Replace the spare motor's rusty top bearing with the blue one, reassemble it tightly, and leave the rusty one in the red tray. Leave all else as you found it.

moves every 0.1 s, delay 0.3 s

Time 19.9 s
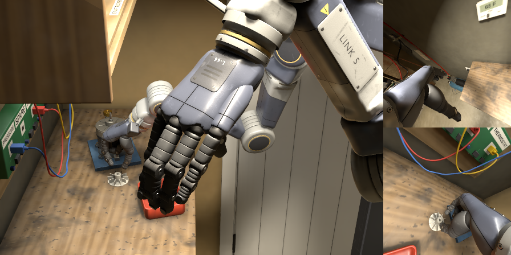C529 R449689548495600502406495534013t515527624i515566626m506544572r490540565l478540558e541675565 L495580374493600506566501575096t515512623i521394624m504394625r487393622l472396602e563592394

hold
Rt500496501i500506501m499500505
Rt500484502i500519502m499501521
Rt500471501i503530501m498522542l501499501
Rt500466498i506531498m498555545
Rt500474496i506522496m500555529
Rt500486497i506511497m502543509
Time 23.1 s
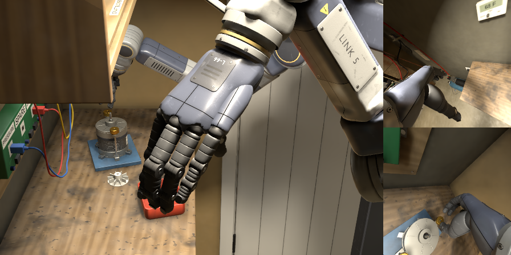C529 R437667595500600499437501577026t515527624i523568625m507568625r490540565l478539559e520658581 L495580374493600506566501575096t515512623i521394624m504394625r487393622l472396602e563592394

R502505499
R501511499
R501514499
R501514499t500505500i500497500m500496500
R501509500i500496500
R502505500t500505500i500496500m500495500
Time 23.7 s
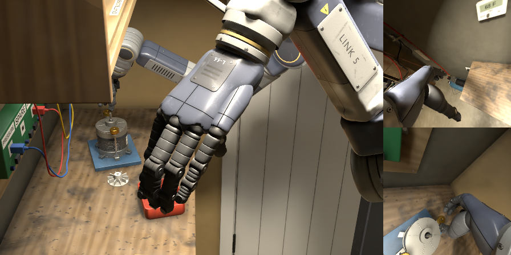C529 R437671595500600499437501577029t515525624i523569625m507569625r490540566l478539560e522659580 L495580374493600506566501575096t515512623i521394624m504394625r487393622l472396602e563592394

Rt500505500i500496500m500495500
Rt500499500i500496500m500495500
Ri500496500m499500500
Ri500495500
Rt500507499i500498500m499497499
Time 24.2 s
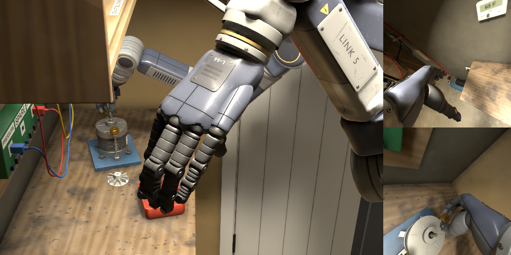C529 R437675595500600500437501577019t515530625i523564625m507564626r490540566l478539560e523661579 L495580374493600506566501575096t515512623i521394624m504394625r487393622l472396602e563592394

Rt501515496i499495498m500492497r500501498l501501498
Rt501513497i499496498m500493498r500500497
Rt501513497i499494498m500493498l501501497
Rt501514496i499493498m500492497r500500497
Rt501515495r500500497l500500498
Rr500500497l500500498
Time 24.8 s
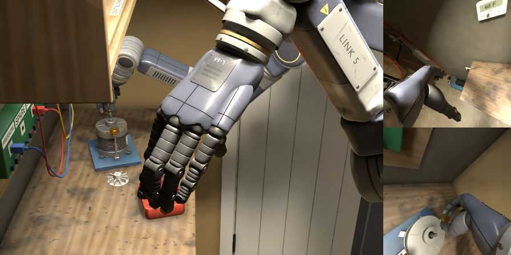C529 R437675595500600499437501577016t516531624i524562625m506563625r490540563l479540557e523661579 L495580374493600506566501575096t515512623i521394624m504394625r487393622l472396602e563592394

Rr500500497l500500498
Rl500501498
R501499500500499501500r500501497l500501498
R501499500500493501500
R501499499500486500500r500501498l500501498
R501499500500479500500
R501499500500471500500
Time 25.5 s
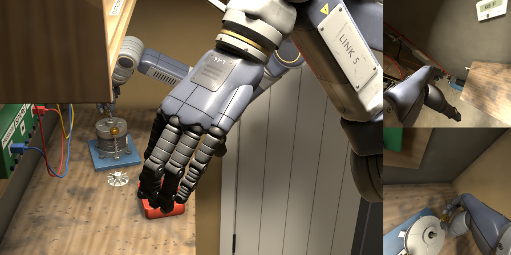C529 R437675595500600500435500576016t516531624i524562625m506563625r490541558l478541553e524661579 L495580374493600506566501575096t515512623i521394624m504394625r487393622l472396602e563592394

R501499499500461500500r499501499l500500499e512499514
R501499499500452500500
R501499500500448500500
R501500500499448500500t500517495m500492497r500501499
R501500499499448500500t500519494i499492497m499491496
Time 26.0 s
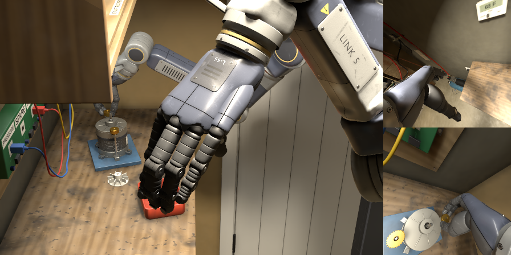C529 R437675595501600500408501540016t516531624i524561625m506562625r490541557l478542552e529662583 L495580374493600506566501575096t515512623i521394624m504394625r487393622l472396602e563592394

R501499499499448500500t500521493i499491497m499490496
R500499499499448500500t501522492
R500499499500449501500t500517495i499493498m500492497
R501499499500458501500t500506498i499498499m500498499
R501499498500472500500t499499500i500501500m500501500
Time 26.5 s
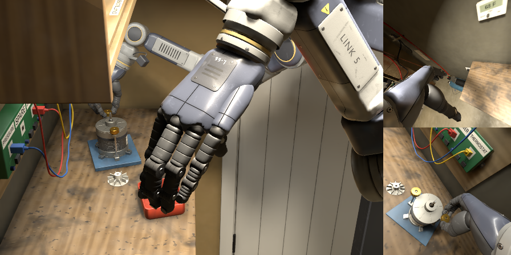C529 R437675595501600500421501439015t516531624i524561625m505561625r490543556l478541551e522648594 L495580374493600505566501575096t515512623i521394624m504394625r487393622l472396602e563592394

R501499498500495500500t499498500i500502500m500503500
R501499499500517500500t499497500i500503500m500504500e514514503
R502500500500536500500t499497499i500505500m500505500
R502500499501548500500t499497499i500505500m501505500r500500503l500500503
R502499499500553500500t499498500r500499504l500499503
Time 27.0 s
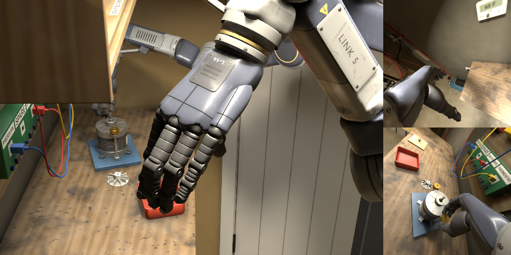C529 R437674595500600500455500411020t517527625i524562625m505563625r490543556l478541551e516641594 L495581374493600505566501575096t515512623i521394624m504394625r487393622l472396602e563592394

R501498499500554500500r500498507l501498506
R501499499500554500500i499501500r500499504
R501499499500554500500t500504500i499497500m500497500r500499506l501499505
R501499499500554500500t500505500i500496500m500496500e497511484
R501499499501552500500t500505500
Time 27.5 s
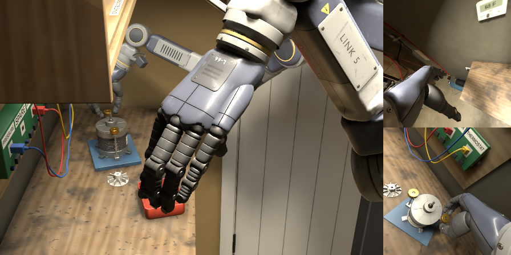C529 R437675595501600500404501471029t515524624i524568625m506568625r490541560l478540554e529656590 L495580374493600506566501575096t515512623i521394624m504394625r487393622l472396602e563592394

R501498499501543500500t499504500i500496500m500496500
R501499499501529500500t500504500i500496500m500496500
R501499500500506500500t500499500i500496500m500496500
R501500500500483499500i500496500m500501500
R501500500500463499500t501509498i499498499m500497499r500500499e513499513
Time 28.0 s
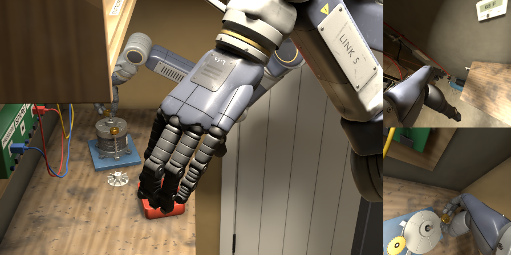C529 R437674595500600500424500565020t515529624i524563625m506564625r490540566l479539559e526662581 L495580374493600505566501575096t515512623i521394624m504394625r487393622l472396602e563592394

R502500499500451500500t501518495i498494498m500493497r500500497l500500497
R502499500499447500500t502524492i498491496m499489495l501500497
R501499501499446500500r500500497
R500499501499445500500i499490496m499489495r500500497l501501498
R500498501499445501500t499521492i499491497l501500498
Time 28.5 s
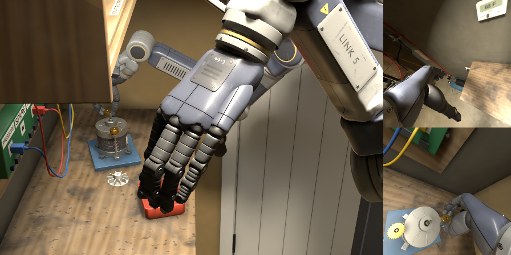C529 R437675594501600500404501527016t516531624i523561625m506563625r490540565l479539559e530661585 L495580374493600506566501575096t515512623i521394624m504394625r487393622l472396602e563592394

R500498501499446501500m500490496r500500497l500500498
R500498500499447501500t498516495i499494498m500493498l500500499
R500498500499456501500t499505498i499498499m500497499r500501500
R499498499499471501500t500499500i500501500m500501500r500500502l500500501
R499498499500494500500t500498500i500502500m500502500
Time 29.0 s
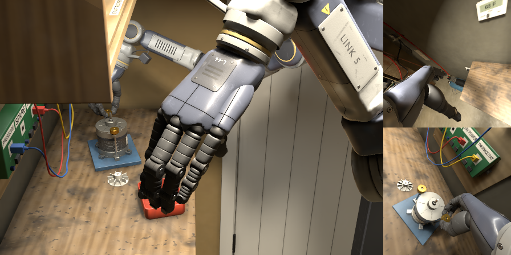C529 R437675595501600500426501433014t518532624i524559624m505562624r490540561l479540555e523648594 L495580374493600506566501575096t515512623i521394624m504394625r487393622l472396602e563592394

R500498499500517500500t499497500i500503500m500504500e514514504
R501499500500536500500t498497500i500504500m500504500
R502499500501548500500
R502499499501553501500
R502498498500554501500t498499500i500502500m500501500r500500502l500500502
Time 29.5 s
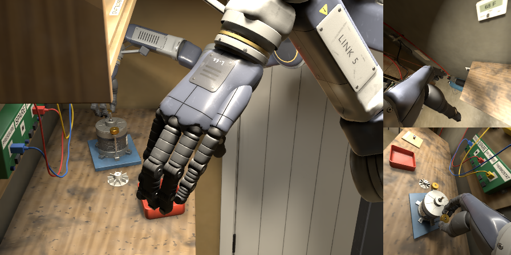C529 R437675595501600500444500417021t519527624i524563625m506565625r490540562l479540555e520644595 L495581374493600506566501575096t515512623i521394624m504394625r487393622l472396602e563592394

R501498498500554501500i500503500m500502500
R500498499500554500500t497504500i499498501m501497501r500500504l500499504
R500499499500554500500t498505500e496509484
R501499499500552500500
R501498500501543500500t499500500i500494500m500495500
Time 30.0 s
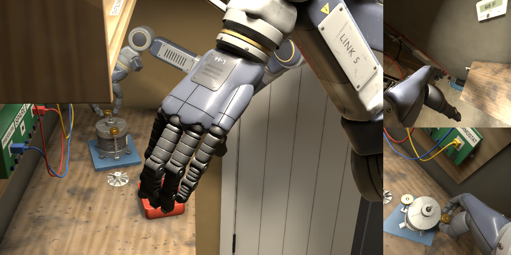C529 R437675595500600500400500491026t517526624i524566625m506567624r490540563l478540557e530659589 L495580374493600505566501575096t515512623i521394624m504394625r487393622l472396602e563592394

R501498500501529500500t500499500i500494500m500494500
R501499500500506500500i500496500m500499500
R502500499500483499500t501509498i499496498m500496498r500500499l501501499
R503500499500463499500t502519495i499493497m499493496r500500497l501500497e513499513
R502500499500451500500t502524492i498490496m499489495
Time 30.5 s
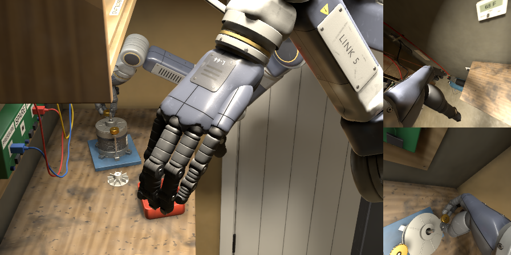C529 R437674595500600500426500567019t515528625i524561626m507563626r490540566l478539560e526661582 L495581374493600506566501575096t515512623i521394624m504394625r487393622l472396602e563592394

R502499500499446500500m499489495r500500497l501500497
R501499501499445500500i498489496m500488495r500500497l501500497
R500499501500445500500t500521493
R500499501499445500500t499521493r500500497l500500498
R500499500499445501500r500500497l500500498
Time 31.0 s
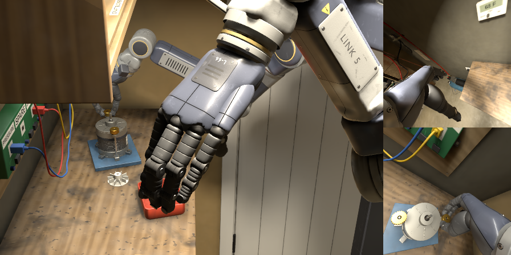C529 R437675594501600500400501497014t516532624i523560625m506562625r490540563l479539556e530658590 L496580374493600506566501575096t515512623i521394624m504394625r487393622l472396602e563592394

R500499500499447501500
R500498500499457501500t498522492i498491497r499501498l500501498
R500498500499469501500
R500498500499482501500
Rt497522492m499490496r500501499l500501499
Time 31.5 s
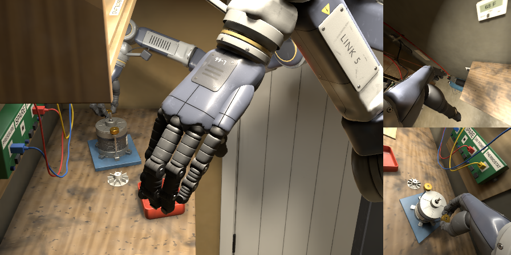C529 R437675595501600501440501420015t517531624i524559625m506561625r491540559l479539553e519643595 L495580374493600506566501575096t515512623i521394624m504394625r487393622l472396602e563592394

hold
hold
R501499500500500500500m500489495r500501499l500501499
hold
hold
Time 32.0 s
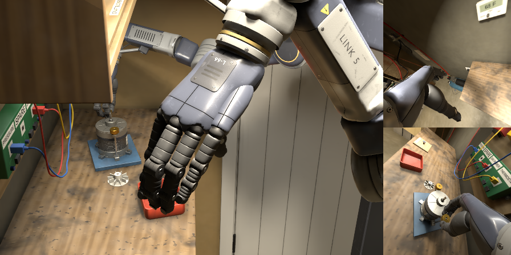C529 R438674595500600500466500406015t516531624i523559625m506562625r490541557l478541552e512635594 L495580374493600506566501575096t515512623i521394624m504394625r487393622l472396602e563592394

Rr500501499
Rt498518494i499492497m500490496
R499499499500501501500t499508498i500497499m500496499
R498499499500502501500t500499500i500501500m500501500r500499500
R499498499500510500500t500498500i499502500m500502500
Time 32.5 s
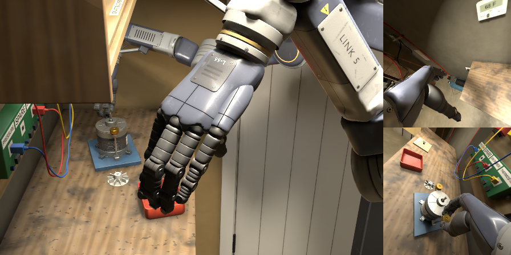C529 R438675595501600500466500406015t515531624i523559625m506562625r490542556l478542551e512635594 L495580374493600506566501575096t515512623i521394624m504394625r487393622l472396602e563592394

R499499499500521500500t500498500i499503500m500503500
R500500500500534501500t500497500i500504500m500504500
R501499500500546501500t499496500i500507500m500505500r500499504l501498502
R502498499500552500500r500499503l501498505
R502498499500553500500t500499500r500499507l500499504
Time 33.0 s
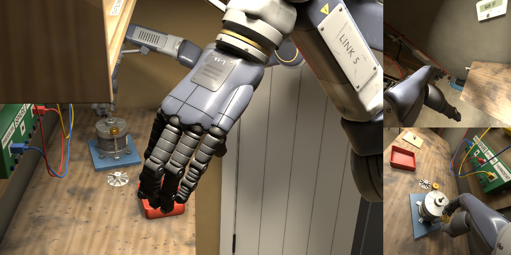C529 R437675595501600500445501416021t516527625i523562625m506565626r490542556l478542551e519644595 L495581374493600506566501575096t515512623i521394624m504394625r487393622l472396602e563592394

R501498499500553500500l500499503e516523486
R500498499500554500500t500504500i500498500m500497500r500500506l500499505
R500499499501554501500t500506500i500495500m500494500
R501499499501553500500t500506500
R501498500500544500500t500505500i500495500m500494500
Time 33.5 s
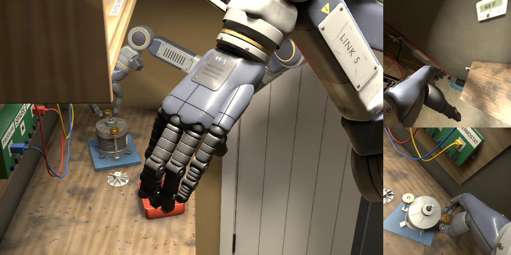C529 R437675595501600500401501488029t515524625i523569625m506569626r490540562l478540555e530658589 L495580374493600505566501575096t515512623i521394624m504394625r487393622l472396602e563592394

R501498500500532500500t500499500i500495500m500494500e486496493
R501499500501510500500i500495500m500499499
R501500500500487500500i500497500
R502500500500467499500t501510498i500499499m500496498
R502500499500453499500t501516496i499496498m500492498r500500497l501501498
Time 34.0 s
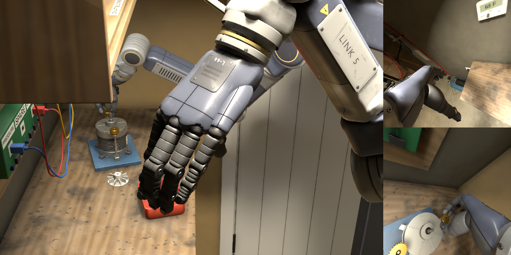C529 R437674595500600499425500567019t515529625i523562625m506563626r490540566l479539559e526661582 L495581374493600506566501575096t515512623i521394624m504394625r487393622l472396602e563592394

R502499499499447500500t501519495i499492497m500490497e508491519
R501499500499446500500t500518494i499491497m500490496l501501497
R501499500500446500500m499489495r500500497
R501499500499446500500i499493498l500500498
R501499500499446500500r499500497l500500498
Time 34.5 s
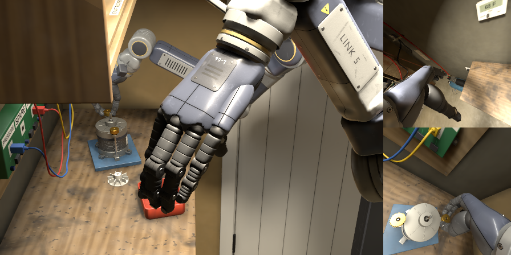C529 R437674595501600500400501501016t517531625i524560625m506562626r491540563l479540558e530658589 L495580374493600506566501575096t515512623i521394624m504394625r487393622l472396602e563592394

R501499500499446500500t499515496i499495499m500492497
R500498500499455501500t499506499i499498499m500497499r500500499l501500500
R500498500499467500500t499499500i500500499m500501500r501500501l500500501
R500499500500489500500t499498500i500502500m500502500
R501499499500513500500t498497500i500503500m500504500l500500501
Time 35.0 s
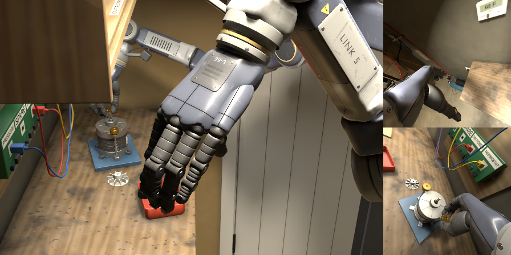C529 R437675595501600501438501422015t517530624i524560625m505561625r490540560l479540555e520644595 L495580374493600506566501575096t515512623i521394624m504394625r487393622l472396602e563592394

R502499499500533500500t499497499i500504500m500505500r500500501e527530503
R502499500500547500500t499497499i500506500m500506500r499500502l500500502
R502499500500553500500t499498500m501504500
R501498499500554500500t498499500r499500502l500499502
R501498498500554500500r500500502l500500502
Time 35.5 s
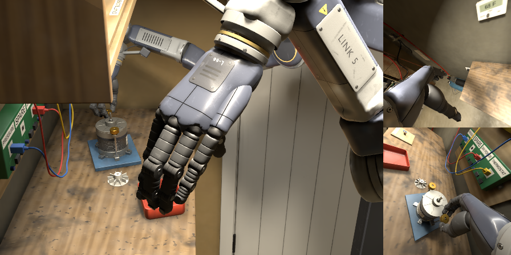C529 R437675595501600500433501426024t517526624i524564625m505566625r491540561l479540556e523648595 L495580375493600505566501575096t515512623i521394624m504394625r487393622l472396602e563592394

R501499498501554500500t499503500i499498500m500498500r500500503l500499502
R500499499501553500500t500505500i499496500m500495500e498511485
R500498499500553501500t500505500i500496500
R501498499500545501500t500505500i500496500m500495500
R501498500501533500500t500499500i500496500m500495500
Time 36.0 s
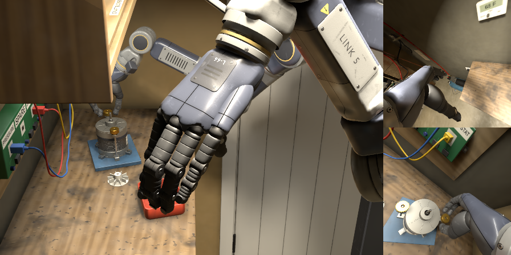C529 R437675595501600500400501508028t515525624i524568625m506569625r490540565l478539559e531660588 L495580374493600506566501575096t515512623i521394624m504394625r487393622l472396602e563592394

R501499500501511499500i500496500m500499500
R501500500500487499500i500496500e505498506
R502500500499466499500i500495500m500501499
R502499500500453499500t500506499i500499500m500496499
R502499500500447500500t501512497i499496498m500493498r500500498l501501498
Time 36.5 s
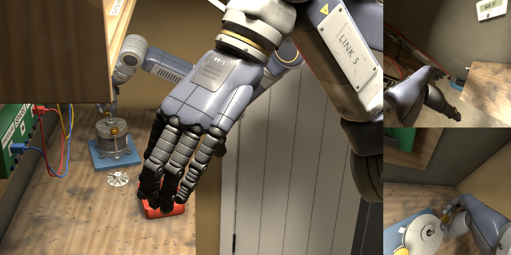C529 R437674595500600500426500567020t515527625i524562625m506563626r490540566l478539560e526661582 L495581374493600506566501575096t515512623i521394624m504394625r487393622l472396602e563592394

R502499500499446500500t501518495i498493497m499490497r500500497
R501499499499445500500i498491496l501501497
R501499500499445501500r500500497
R501499500499445501500r500500497l501500498
R501498500499446500500t500514496i499493498m500494497l500500498
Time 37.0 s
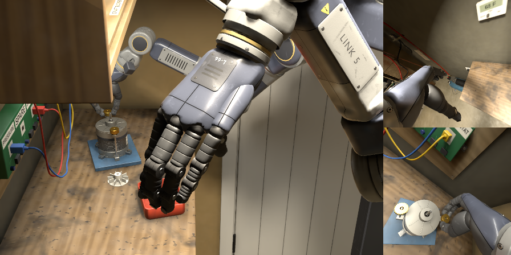C529 R437674595501600500400501492016t516530624i524561625m506562625r490540564l479539558e530658590 L495580374493600506566501575096t515512623i521394624m504394625r487393622l472396602e563592394

R501498500499455500500t500506499i500497499m500497499r500500501l500500499
R501498500499466501500t500499500i500501500m500501500l500500501
R501498499499480501500t499498500i500502500m500502500
R501498499500492500500t499497500i499503500m500503500
Rt499496500i500503500m500504500
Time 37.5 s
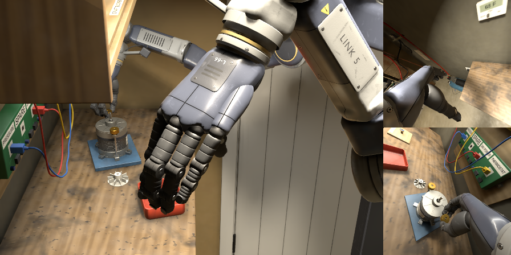C529 R437675595501600500455501411017t517529624i524561625m505561625r490540562l479540555e514637595 L495580374493600506566501575096t515512623i521394624m504394625r487393622l472396602e563592394

Ri500503500m500504500
Rt499499500i500503500m500505500r500500501l500500501
R502499499500502500500i500503500r500500502l500500502
R502499500500511500500m501502500e511510505
R501499500500523500500i500502500m501501500r500500502l500500502
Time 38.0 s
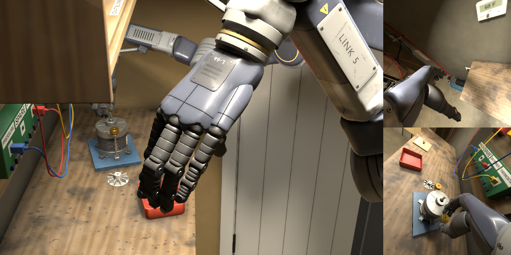C529 R437674595500600500466500406026t516524624i524565625m505566625r490540563l479540556e512635594 L495580375493600505566501575096t515512623i521394624m504394625r487393622l472396602e563592394

R502499500500537500500
R502499500500548501500
R502499499500553501500l500499501
R501498498500554500500
R500498498500554500500e515522487
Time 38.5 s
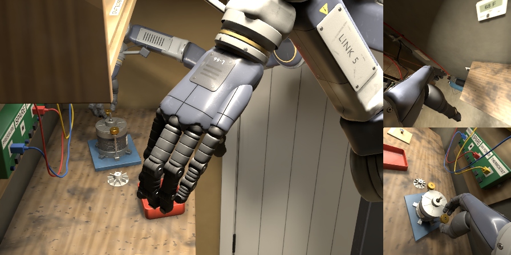C529 R437674595501600500437501422029t516525624i524568625m506569625r490540565l478540559e520644596 L495580375493600505566501575096t515512623i521394624m504394625r487393622l472396602e563592394

R500498499500554501500t499504500i500497500m500496500
R501499500500554501500t499505500i500496500
R501499500500552500500i500496500m500496500
R501499499501543500500t500502500i500496500m500495500
R501498499501530500500t500499500i500496500e485495493
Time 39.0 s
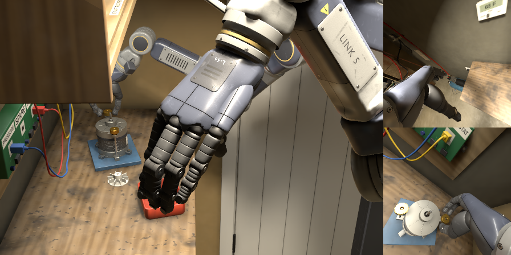C529 R437674595500600499402500521026t515527624i524567625m506567625r490540566l478539560e531660587 L495580374493600506566501575096t515512623i521394624m504394625r487393622l472396602e563592394

R501499500500506499500i500496500m500495500
R501500501500482499500i500496500m500500499
R502500500500463499500i500496500
R502500499500452499500t500502500i500499500m500499500
R502499500499447500500t501508498i499497499m500495499l501500499e508490519
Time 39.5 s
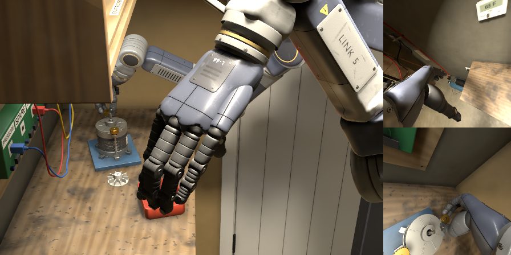C529 R437674595500600500425500566020t515527625i524562625m506563626r490540566l478539560e526660584 L495581374493600506566501575096t515512623i521394624m504394625r487393622l472396602e563592394

R502499500499446500500t502514497i499494498m500492498r500500497l501500497
R501499500499445500500t502518495i499491497m499491497
R501499500499445500500r500500497
R501498499499446501500t500517495i498490497m499491497r500500497l501501497
R501498499499448501500t500513497i498493498m500494498r500500498l501500498
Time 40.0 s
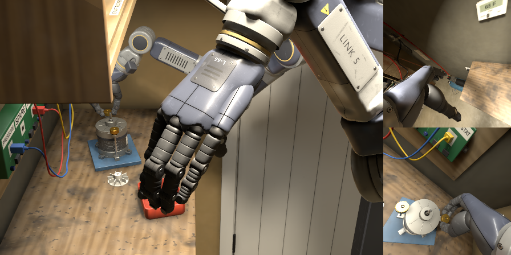C529 R437675595501600500403501477017t516530624i524561626m507562625r490540564l479539558e529654594 L495580374493600506566501575096t515512623i521394624m504394625r487393622l472396602e563592394

R501498500500457501500t500504499i499498499m500498499r500500501l501500500
R501498500500471501500t500499500i500501500m500501500l500500502
R501498500500495500500t500498500i501502500m500503500l500500502
R502499500500517500500t499497500i500503500m500504500
R502500500501536500500t499497500i500504500m500505500e530531504
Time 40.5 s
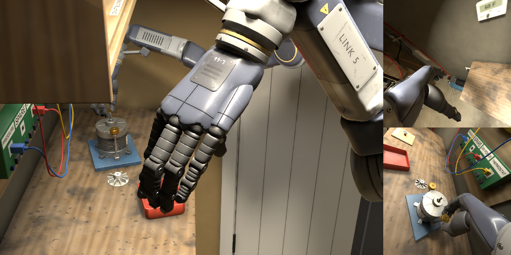C529 R437674595501600500452500412016t516529625i524560626m506560625r491540561l480539555e516639596 L495580374493600505566501575096t515512623i521394624m504394625r487393622l472396602e563592394

R502500500501549500500t499496500i500507500m500506500r500500501l500500501
R502499499500553501500t499499500i500505500r500500502l500500502
R501498499500554501500m501503500
R500498499500554500500r500500502
R501499499500554500500t499507500i500495500m500496500e505516486
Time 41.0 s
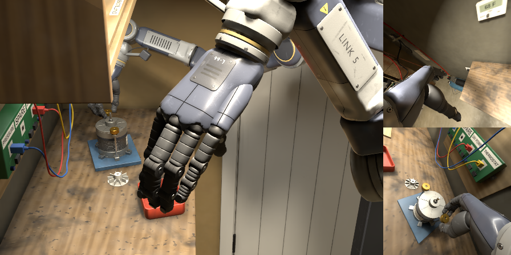C529 R437675595501600500423501436026t516525625i524566626m506566625r490540563l479539557e525647596 L495580375493600505566501575096t515512623i521394624m504394625r487393622l472396602e563592394

R501499498500554500500i500494500m500495500
R501498499501552500500t500506500i500494500m500495500
R501498500501543500500t500501500i499494500m500495500
R501499500501529500500i500494500m500495500
R501500500500506500500m500499500e496497500
